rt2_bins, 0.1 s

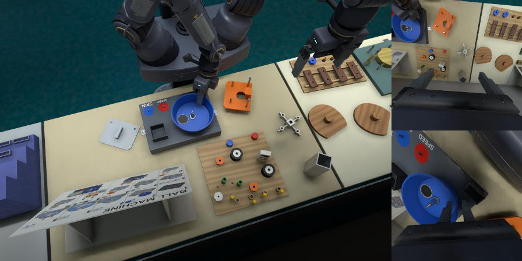R 289 -25 78, 21 -20 -96, -69 67 -29, 24. L 465 231 392, 0 0 -100, 0 100 0, 110. Base. Camera 781 -185 913, -40 11 -91, 27 96 0

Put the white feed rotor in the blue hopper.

0 128 127 138 128 128 128 199 128 130 117 128 128 132 93 128 128 128
